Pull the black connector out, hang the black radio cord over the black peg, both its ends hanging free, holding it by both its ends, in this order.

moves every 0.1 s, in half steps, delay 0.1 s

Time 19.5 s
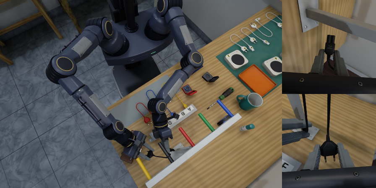C569 R504706253567562459457487411034e417636330 L523710257521554419530417453018e558685367

hold
R500504503 L500500503
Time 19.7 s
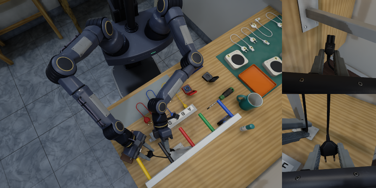C569 R504706253566562459457486411034e417636330 L523710257521554419530417452025e558685367

L500498503
hold
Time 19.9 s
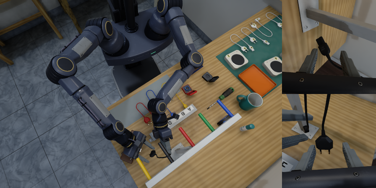C569 R504707253566563459457486411062e417636330 L523711257521554419530417452053e558685367

hold
hold
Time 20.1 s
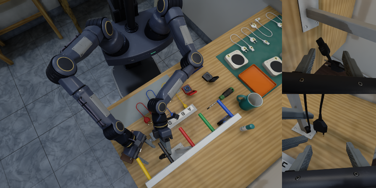C569 R504707253566563459457486411070e418636330 L523710257521554419530417452055e558685367

R491488509 L499490516
R475472520 L494476536
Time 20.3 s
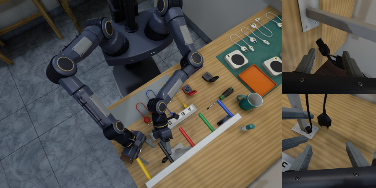C569 R504707253566563459457486411070e418636330 L523710257521554419530417452055e558685367

R456454531500500500500 L487460558
R445444536 L483452570
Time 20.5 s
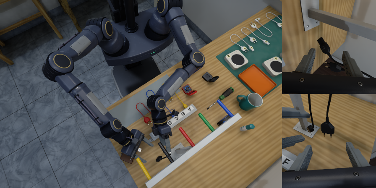C569 R500703255566563458457486411070e415633332 L522707262521554419530417452055e560685368

R440440540 L482448576
R439440542e447462549 L483448577
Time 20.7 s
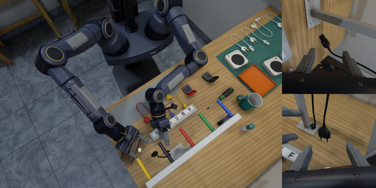C569 R494697259566563458457486411070e410629336 L520702269521554419530417453055e564684369

R446446538 L483454570
R455456529 L487462558
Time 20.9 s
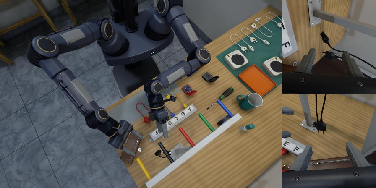C569 R488691263566563458457486411070e405624342 L518697277521554418530417453055e567683370

R470468521 L491472540
L497486519
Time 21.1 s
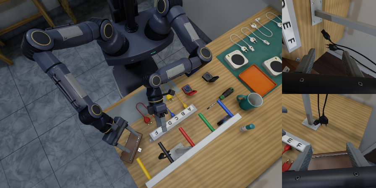C569 R483687266566563458457486411070e401621347 L517693282521554418530417453055e569681370

hold
hold
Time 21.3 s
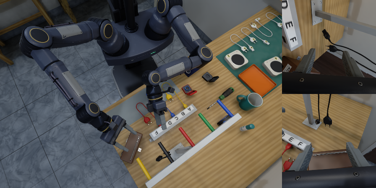C569 R482686266566563459457486411070e399619348 L517693284521554419530417452055e569681371

hold
hold
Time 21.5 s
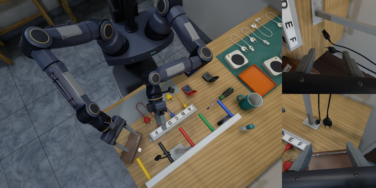C569 R482686266566563459457486411070e400620348 L517693283521554419530417452055e569681370

hold
hold
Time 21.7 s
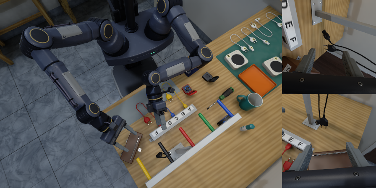C569 R482686266566563459457486411070e400620348 L517693283521554419530417452055e569681370

hold
hold
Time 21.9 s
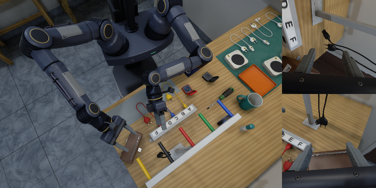C569 R482686266566563459457486411070e400620348 L517693283521554419530417452055e569681370

hold
hold
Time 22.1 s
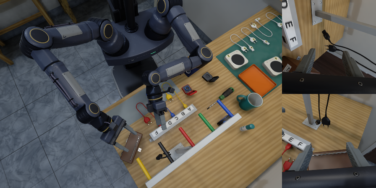C569 R482686266566563459457486411070e400620348 L517693283521554419530417452055e569681370

hold
hold
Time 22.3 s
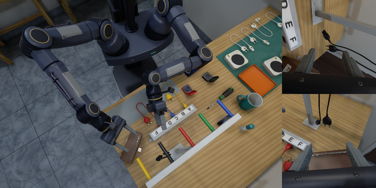C569 R482686266566563459457486411070e400620348 L517693283521554419530417452055e569681370

hold
hold
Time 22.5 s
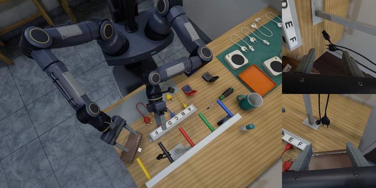C569 R482686266566563459457486411070e400620348 L517693283521554419530417452055e569681370

hold
hold
